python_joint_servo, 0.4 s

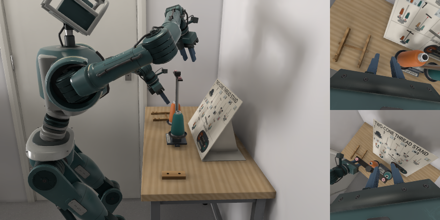R joints 117 25 -85 91 98 -77 -149, 510 -8 414, 42 34 -84, 62 -78 0, 32. L joints 64 61 -70 127 -132 80 65, 470 229 153, 56 0 -83, 0 -100 0, 32. Torso joints 354. Base. Camera 126 -1149 594, 22 92 -33, 97 -23 1
right.servo_j([2.042, 0.440, -1.486, 1.585, 1.719, -1.341, -2.593])
right.gripper.move(0.032)
left.servo_j([1.125, 1.056, -1.224, 2.220, -2.304, 1.399, 1.140])
left.gripper.move(0.032)
torso.move(0.354)
base.move(0.000, 0.000, 0.000)

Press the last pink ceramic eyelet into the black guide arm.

left.servo_j([1.106, 1.194, -1.193, 2.251, -2.248, 1.323, 1.071])
